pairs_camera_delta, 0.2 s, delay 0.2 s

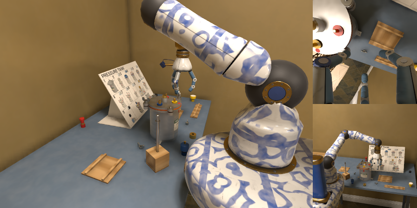R 117 -74 866, -1 93 36, 48 -31 82, 78, tips 0 -47 147, 41 23 147, -40 23 146. Base. Camera 453, 0 -93 -38

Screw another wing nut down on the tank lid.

position x=+23 y=+4 z=-7 rotation rx=+0.2 ry=+0.0 rz=+0.0 grip=-1 thumb thumb_x=+0 thumb_y=+1 thumb_z=+0 index index_x=+0 index_y=+0 index_z=+0 middle middle_x=-1 middle_y=+0 middle_z=+1 | base forward=+0 left=+0 turn_left=+0.0
